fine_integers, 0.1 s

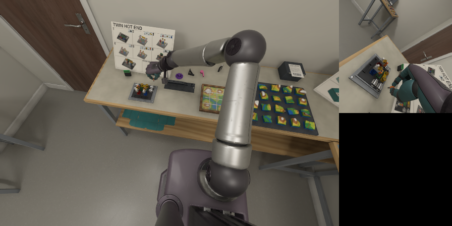R 579 344 125, 24 7 -97, 2 100 8, 0, tips 15 37 124, 16 55 126, 7 46 63, -10 42 56, -22 42 51. Base. Camera 7 164 791, 46 6 -88, 14 -99 0
57856,34362,12523,499,28928,1073,0,1539,3715,12437,1609,5524,12580,662,4557,6294,-1015,4244,5600,-2190,4154,5129,0,0,0

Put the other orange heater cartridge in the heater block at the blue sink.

54886,38715,12319,538,29127,1273,11,1759,4929,12029,1812,4316,12179,660,4469,6326,-1065,4199,5636,-2121,4070,5210,1,9,0
